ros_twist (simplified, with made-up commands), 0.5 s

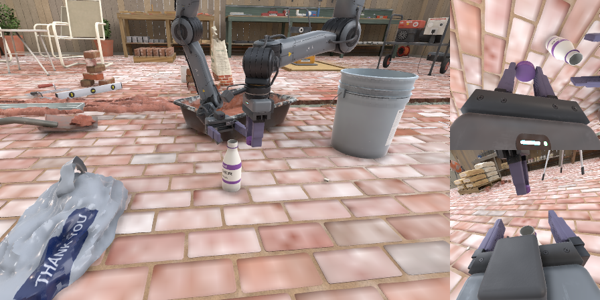R 187 -94 213, 77 64 -4, 64 -77 -1, 94. L 292 -9 247, 0 0 -100, -90 -44 0, 39. Base. Camera 944 49 522, -88 -19 -43, -22 98 1

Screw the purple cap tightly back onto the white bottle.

right_twist: {linear: {x: 0.008, y: 0.008, z: -0.123}, angular: {x: -0.32, y: 0.38, z: 0.00}}
right_gripper: {position: 0.094}
left_twist: {linear: {x: 0.000, y: 0.000, z: 0.000}, angular: {x: 0.00, y: 0.00, z: 0.00}}
left_gripper: {position: 0.029}
cmd_vel: {linear: {x: 0.000, y: 0.000}, angular: {z: 0.000}}
